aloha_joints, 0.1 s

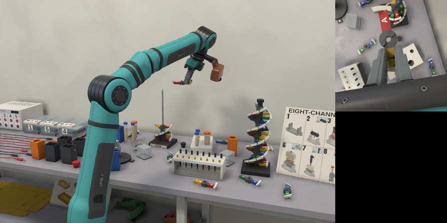R joints 9 10 66 27 104 77, 733 -5 371, 3 44 -90, 98 16 11, 13. Base. Camera -494 -777 590, 78 57 -25, 58 -81 -1
[0.153, 0.175, 1.149, 0.466, 1.824, 1.345, 0.12, 0.000, 0.000, 0.000]

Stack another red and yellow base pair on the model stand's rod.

[0.046, 0.215, 1.102, 0.508, 1.832, 1.500, 0.00, 0.000, 0.000, 0.000]
